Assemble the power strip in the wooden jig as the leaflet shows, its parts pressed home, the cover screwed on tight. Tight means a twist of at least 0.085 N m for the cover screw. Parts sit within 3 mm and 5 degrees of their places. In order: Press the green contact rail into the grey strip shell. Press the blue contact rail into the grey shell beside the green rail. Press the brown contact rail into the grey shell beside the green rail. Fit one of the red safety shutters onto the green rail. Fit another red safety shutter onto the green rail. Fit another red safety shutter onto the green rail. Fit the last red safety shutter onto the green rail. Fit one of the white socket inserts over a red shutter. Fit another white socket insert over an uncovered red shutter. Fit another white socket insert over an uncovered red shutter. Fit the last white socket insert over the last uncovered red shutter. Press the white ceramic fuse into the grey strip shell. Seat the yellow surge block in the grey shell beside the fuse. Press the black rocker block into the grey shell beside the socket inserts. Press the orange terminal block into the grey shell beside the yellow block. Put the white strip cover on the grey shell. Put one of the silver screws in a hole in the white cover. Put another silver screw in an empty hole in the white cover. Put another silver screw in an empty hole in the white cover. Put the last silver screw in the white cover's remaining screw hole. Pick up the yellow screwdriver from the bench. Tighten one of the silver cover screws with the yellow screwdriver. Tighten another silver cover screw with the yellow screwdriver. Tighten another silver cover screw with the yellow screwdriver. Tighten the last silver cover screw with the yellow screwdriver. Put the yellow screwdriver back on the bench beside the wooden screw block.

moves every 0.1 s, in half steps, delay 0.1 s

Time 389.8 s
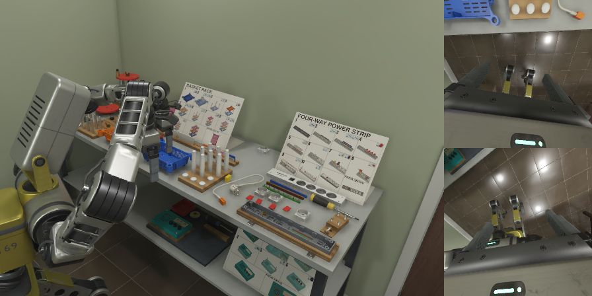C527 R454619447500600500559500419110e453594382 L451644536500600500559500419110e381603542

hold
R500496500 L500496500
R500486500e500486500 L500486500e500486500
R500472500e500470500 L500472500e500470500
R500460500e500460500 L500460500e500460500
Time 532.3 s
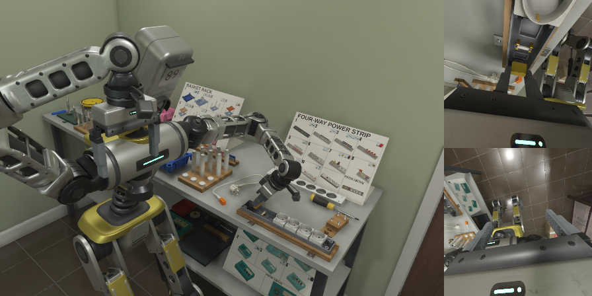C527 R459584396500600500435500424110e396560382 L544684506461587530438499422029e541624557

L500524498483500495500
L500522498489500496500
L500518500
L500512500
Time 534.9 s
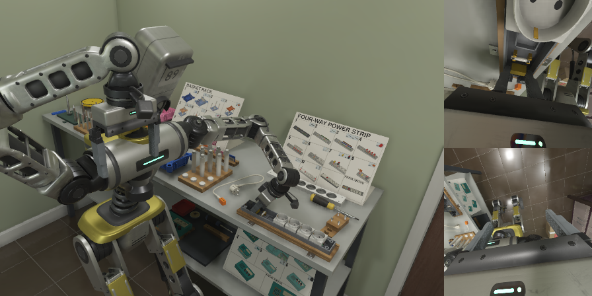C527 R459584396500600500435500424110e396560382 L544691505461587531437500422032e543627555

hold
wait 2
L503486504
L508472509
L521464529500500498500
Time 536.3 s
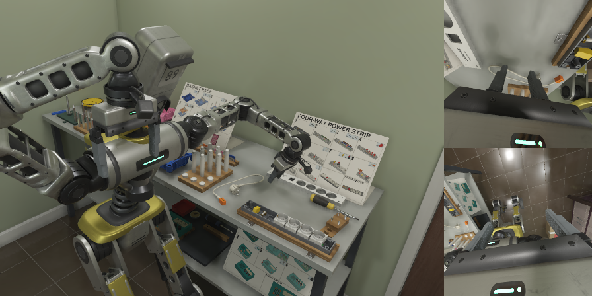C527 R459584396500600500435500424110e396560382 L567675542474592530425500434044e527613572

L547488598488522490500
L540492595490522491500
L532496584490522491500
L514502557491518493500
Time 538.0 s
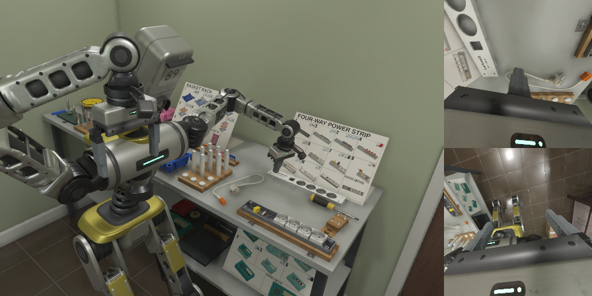C527 R459584396500600500435500424110e396560382 L566676546490598516418501442000e514608579

L456512408488480492500
L458514408488480492500
L458516408488480492500
L458518410490480491500
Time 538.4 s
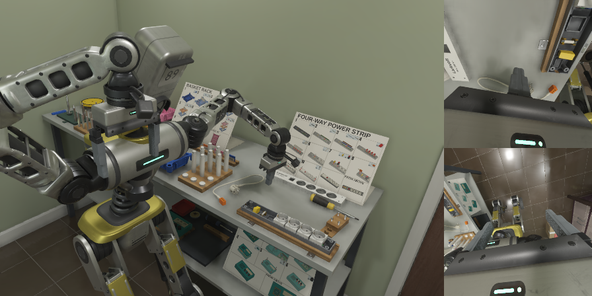C527 R459584396500600500435500424110e396560382 L556679526495600507428501430000e516609578

L459522414490482491500
L462524421493484493500
L468526432495488495500
L478522451495494497500
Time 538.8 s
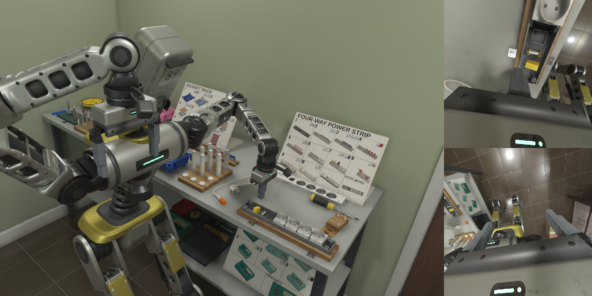C527 R459584396500600500435500424110e396560382 L548684509500600502437501423000e524612574

L485516470
L494508487
hold
L500500500
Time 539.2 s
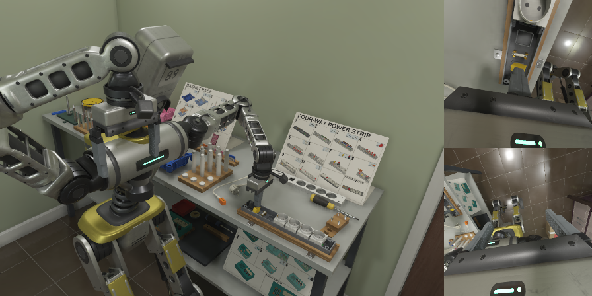C527 R459584396500600500435500424110e396560382 L545687505500600500437500422000e527614572

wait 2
L500502502500498500500
L501506504
L501510504
L502510502
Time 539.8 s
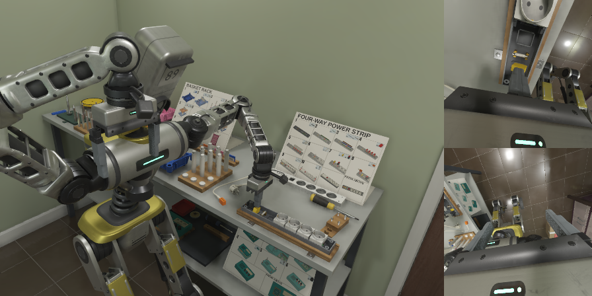C527 R459584396500600500435500424110e396560382 L545688505500600500438500421000e527614572

L502510500
L500510500
L500500500
hold
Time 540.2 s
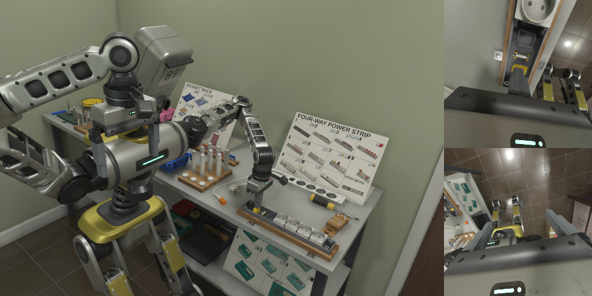C527 R459584396500600500435500424110e396560382 L546689505500600500438500421000e527614572

hold
hold
hold
hold
L498492500500496500500
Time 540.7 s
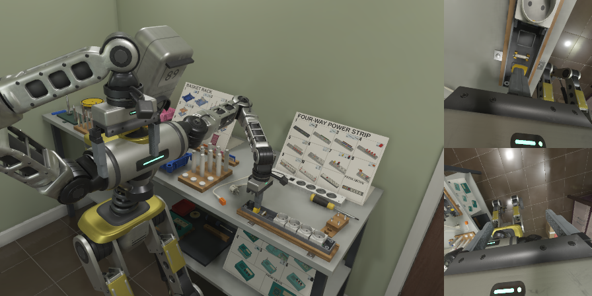C527 R459584396500600500435500424110e396560382 L546689505500600500438500422000e527614572

L498484500500490502524
L500486502503474506500
L500492502505458507500
L498496500504444511500
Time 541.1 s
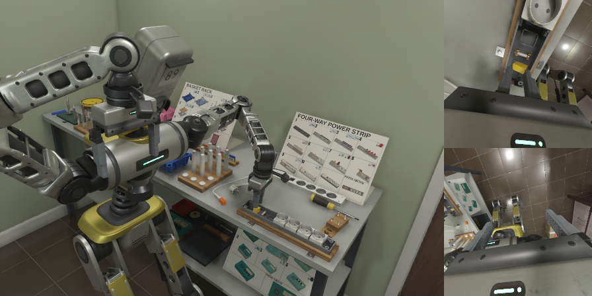C527 R459584396500600500435500424110e396560382 L546686505497600502454500411024e527614572

L496496501502434514500
L496498501502428514500
L498498500501426516500
L500498498499426516500
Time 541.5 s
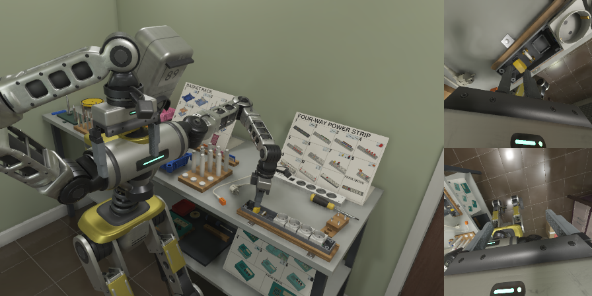C527 R459584396500600500435500424110e396560382 L545685506485599499505499400024e527614571

L500496498496426515500
L500496498494428513500
L500498498492430512500
L501498496491440510500e474492516
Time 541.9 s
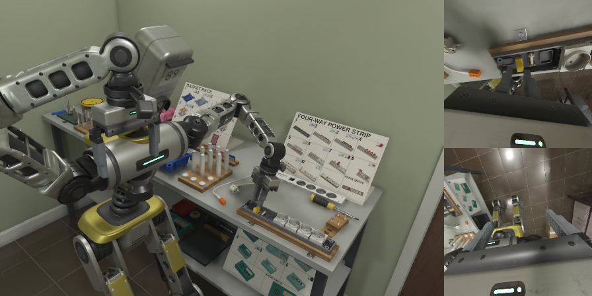C527 R459584396500600500435500424110e396560382 L545685505479597485557499418024e523611574

L502498498493450507500
L502498498495464505500
L500498500496478503500
L502498498498490502500
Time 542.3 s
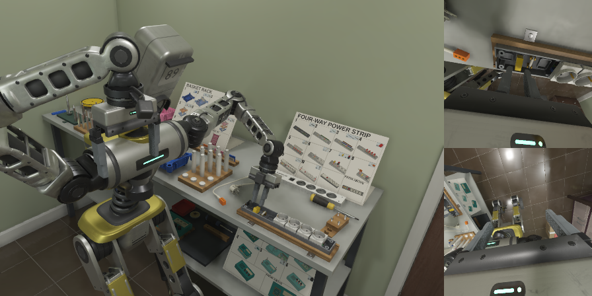C527 R459584396500600500435500424110e395559382 L545684505481595475578499437024e519610577

L500500500
L500500500500500500500
hold
hold
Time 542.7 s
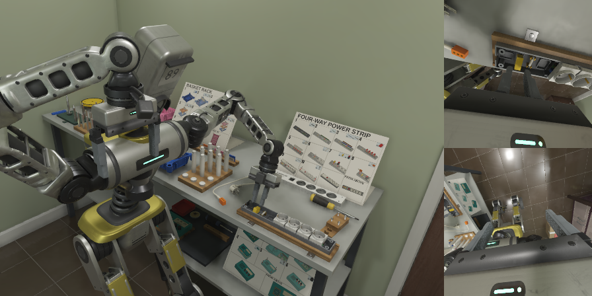C527 R459584396500600500435500424110e395559382 L545684504481595475579499438024e519610577

L500510502
L501520504502500500497
L500526502
L500528502502500500500
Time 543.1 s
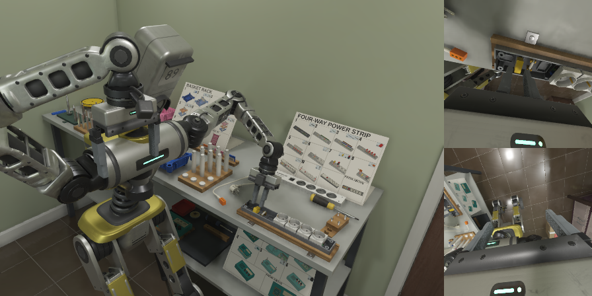C527 R459584396500600500435500424110e395559382 L545688505481595475579500438021e520610576

L502524500
L500518500
hold
L500502500
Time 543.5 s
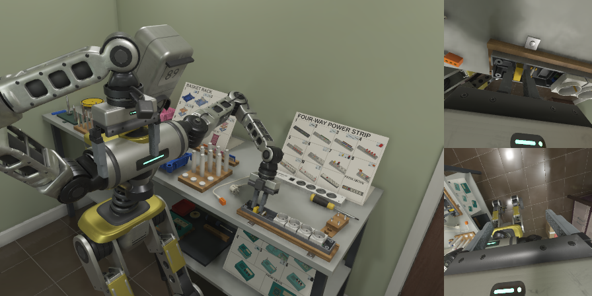C527 R459584396500600500435500424110e395559382 L545692505481595476579500438021e522611575

hold
L500500500500500500479
hold
hold
hold
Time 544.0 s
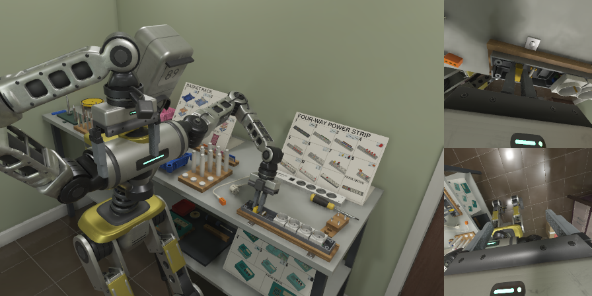C527 R459584396500600500435500424110e395559382 L545692505481595476579500438013e522611575

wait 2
L500492500502500500500
L500484500506500497500
L502486500511500492500
L502492500514500487500
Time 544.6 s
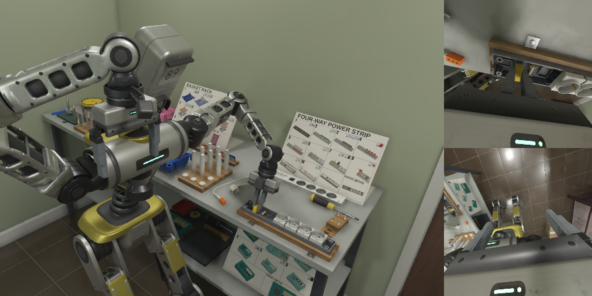C527 R459584396500600500435500424110e395559382 L545689505484597480579500438013e522611575

L500496500518502487500
L500496502522502484500
L502498502520500485500
L502498500516500487500
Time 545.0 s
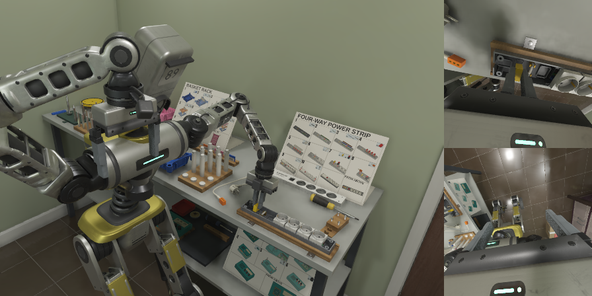C527 R459584396500600500435500424110e395559382 L546689505495600494578500438013e525612573

L500498500511500492500
L500498500507500495500
hold
hold
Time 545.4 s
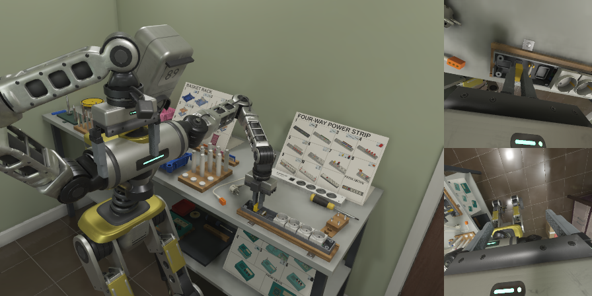C527 R459584396500600500435500424110e395559382 L546688505500600500578500438013e527613572

hold
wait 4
L500502500491500495500
L498506500483502493500
L496508501483502495500
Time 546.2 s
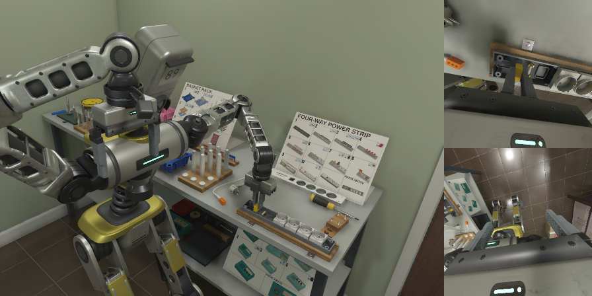C527 R460584396500600500435500424110e395559382 L546689505502600495578496438013e524611574

L498508500489500496500
L500508500
L500508500
L499506506
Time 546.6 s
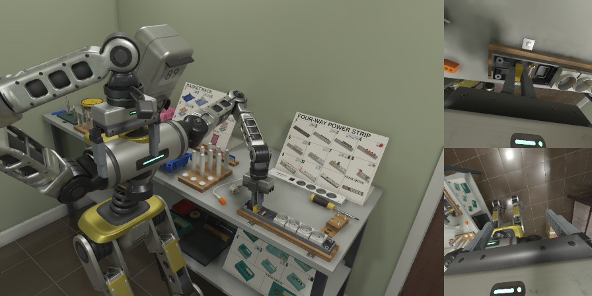C527 R459584396500600500435500424110e395559382 L545690505504599489578490438013e522610575

L498504514
L500502510502500502500
L499504506509500505500
L500508500517500505500
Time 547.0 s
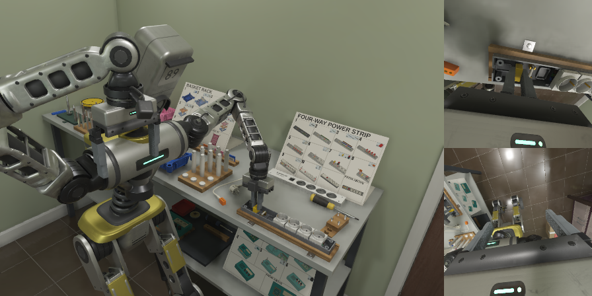C527 R459584396500600500435500424110e395559382 L545691506504599489578490438013e522610575

L499510496523500506500
L499508496517500505500
hold
hold
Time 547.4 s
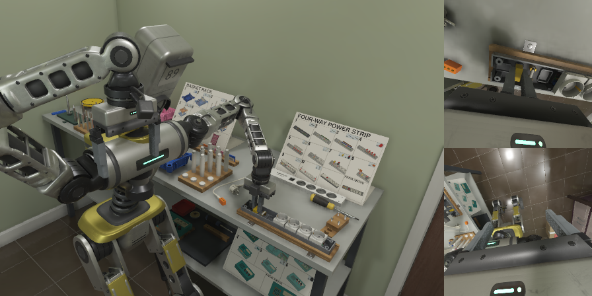C527 R460584396500600500435500424110e396559382 L546692506500600501578500437013e528614571

hold
hold
L500506500
L500510500
L500512500
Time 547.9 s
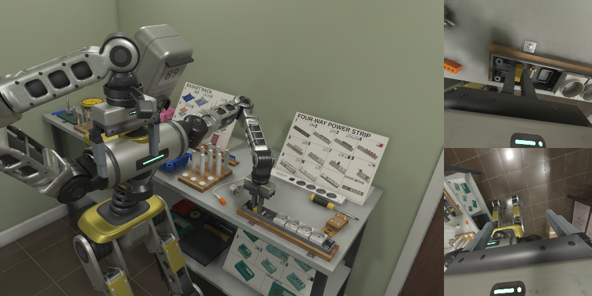C527 R459584396500600500435500424110e395559382 L545692506501600501578500437013e528614571

L500516500
hold
hold
L500508500
L500502500500500502510
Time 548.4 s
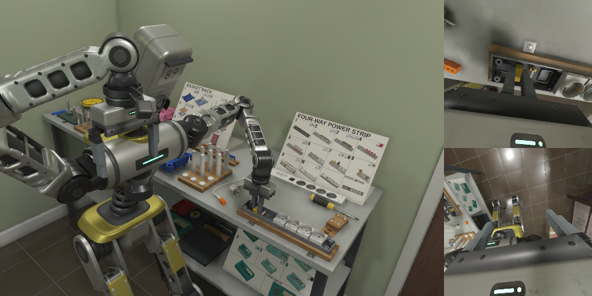C527 R459584396500600500435500424110e395559382 L546693506501600501578500437013e528614571

L500500500500500502509
hold
L500498500
hold
hold
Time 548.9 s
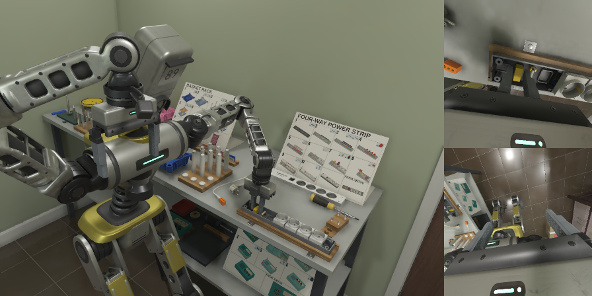C527 R459584396500600500435500424110e395559382 L546693506500600501578501437022e528614571

L500488500
L500476500
L503468504500502500500
L508464511500508500522
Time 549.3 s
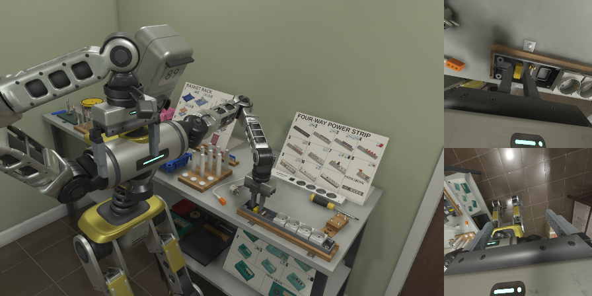C527 R459584396500600500435500424110e395559382 L546688506500600501577500437022e527613572

L521456531500524500500e467488522
L538452554500542500500
L554456578500558500500
L565464595500570500500
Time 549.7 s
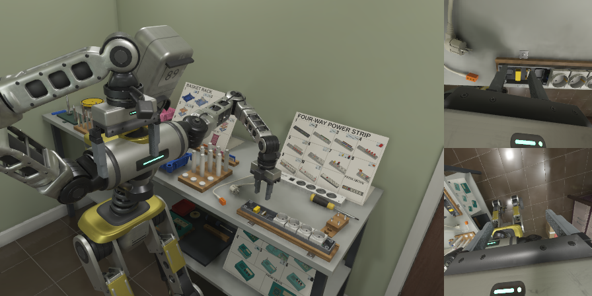C527 R459584396500600500435500424110e396560382 L554678517500600500556500417044e518609577

L572474601500576500500
L575482605502576500500
L575488605502572500500e487502506
L572494603500566500500e498510502
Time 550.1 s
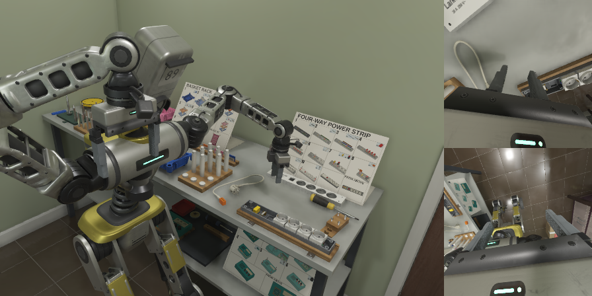C527 R459584396500600500435500424110e396560382 L570674539500600500504500400044e512606580

L564500591500554498500
L553502576502540498500
L538504554502524500500
L524504534502512500500
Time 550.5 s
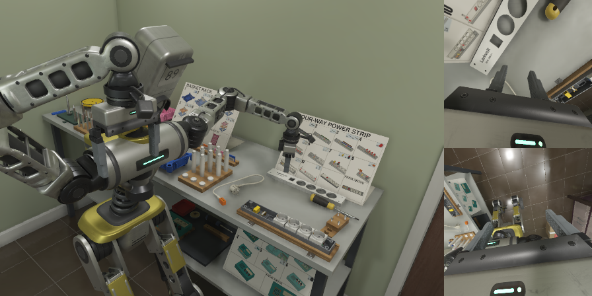C527 R459584396500600500435500424110e396560382 L582674556500600499474499403044e514608579

L513504516
hold
hold
hold
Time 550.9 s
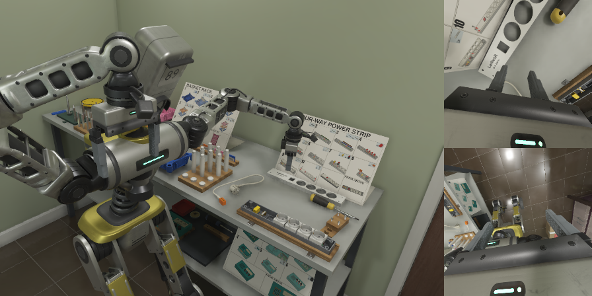C527 R459584396500600500435500424110e396560382 L583674558501600500472500404044e515608579

B497500501
B489500502
B478500504
B466500507
